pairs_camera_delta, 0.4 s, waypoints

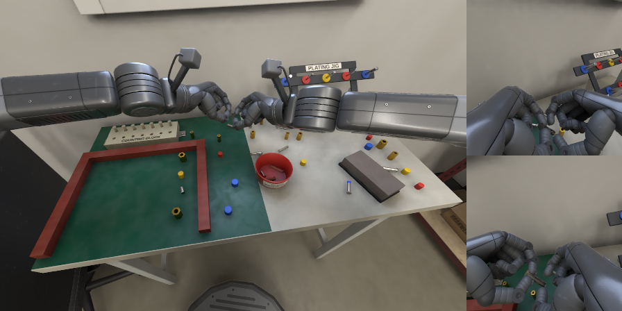R 1 -96 481, -75 36 56, 12 -76 64, 8, tips 17 30 107, 18 64 108, 7 43 74, -10 41 65, -22 40 59. L -8 -107 470, 68 47 56, -6 80 -59, 0, tips 17 -36 106, 19 -54 108, 6 -45 63, -10 -43 56, -22 -42 51. Base. Camera 406, -2 -64 -76

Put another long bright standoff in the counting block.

R: position x=+21 y=+4 z=+2 rotation rx=+0.0 ry=+4.8 rz=+1.8 grip=-1 thumb thumb_x=+0 thumb_y=+0 thumb_z=+0 index index_x=+0 index_y=+0 index_z=+0 middle middle_x=+0 middle_y=+0 middle_z=+0 ring ring_x=+0 ring_y=+0 ring_z=+0 little little_x=+1 little_y=-1 little_z=+1 | L: position x=-32 y=-6 z=-3 rotation rx=+0.4 ry=-4.2 rz=-0.8 thumb thumb_x=+1 thumb_y=-5 thumb_z=-2 index index_x=+1 index_y=+6 index_z=-3 middle middle_x=+0 middle_y=+0 middle_z=+0 ring ring_x=+0 ring_y=+0 ring_z=+0 little little_x=+0 little_y=+0 little_z=+0 | base forward=+0 left=+0 turn_left=+0.0
